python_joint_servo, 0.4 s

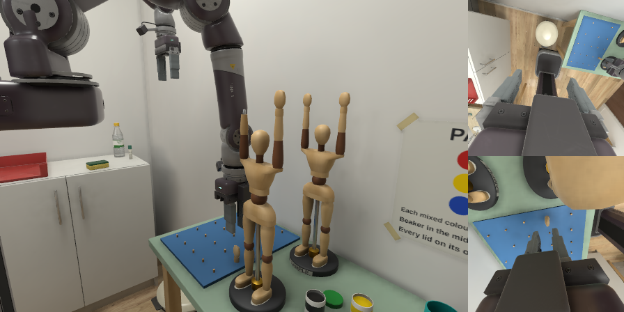R joints 21 47 51 75 0 7 69, 378 -309 104, 0 0 -100, -100 -1 0, 26. L joints -14 10 6 108 0 55 14, 400 104 490, 0 0 -100, 0 -100 0, 94. Torso joints 858. Base. Camera 24 -757 400, 60 77 -21, 79 -61 0
right.servo_j([0.361, 0.829, 0.882, 1.306, 0.001, 0.122, 1.205])
right.gripper.move(0.026)
left.servo_j([-0.245, 0.181, 0.108, 1.887, 0.000, 0.965, 0.245])
left.gripper.move(0.094)
torso.move(0.858)
base.move(0.000, 0.000, 0.000)

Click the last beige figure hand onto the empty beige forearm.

right.servo_j([0.371, 0.935, 0.863, 1.255, 0.001, 0.087, 1.185])
left.servo_j([-0.244, 0.180, 0.109, 1.887, 0.000, 0.966, 0.244])
